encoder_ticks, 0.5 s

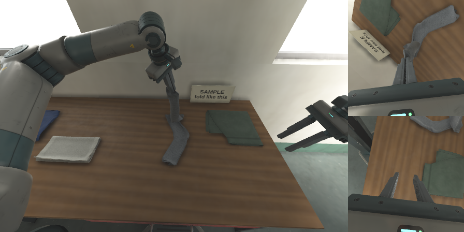R joints 94 89 -90 120 -67 80 -60, 420 -417 1020, 0 42 -91, 100 0 0, 46. L joints 96 26 -79 108 -99 88 -48, 629 28 1111, 33 -18 -93, -70 61 -37, 2. Torso joints 719. Base. Head 2 46. Camera 135 1 1445, 69 3 -72, 4 -100 0
3119,3061,1020,3410,1289,2963,1362,46,3136,2345,1154,3273,922,3049,1497,2,719,0,0,2048,2071,2571

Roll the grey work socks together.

3119,3061,1020,3410,1289,2964,1362,46,3166,2307,1182,3064,1019,3071,1185,0,719,0,0,2048,2073,2572
